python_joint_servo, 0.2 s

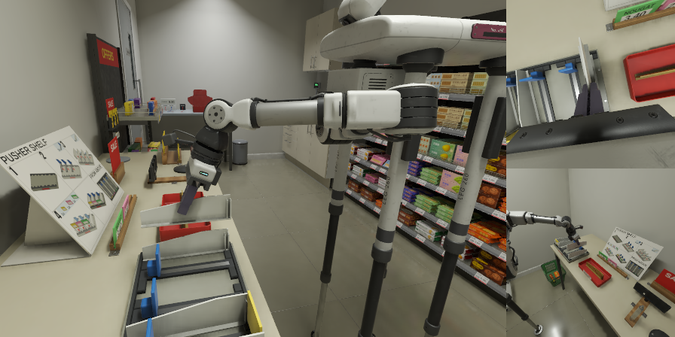R joints -90 104 89 116 -90 -64 146, 705 233 127, 41 3 -91, 8 -100 0, 2. Torso joints 665. Base. Camera 655 819 404, -17 -94 -30, -98 17 3
arm.servo_j([-1.571, 1.817, 1.560, 2.027, -1.564, -1.116, 2.549])
arm.gripper.move(0.002)
torso.move(0.665)
base.move(0.000, 0.000, 0.000)

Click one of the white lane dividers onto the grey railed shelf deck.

arm.servo_j([-1.627, 1.779, 1.569, 1.906, -1.609, -1.113, 2.744])
arm.gripper.move(0.000)
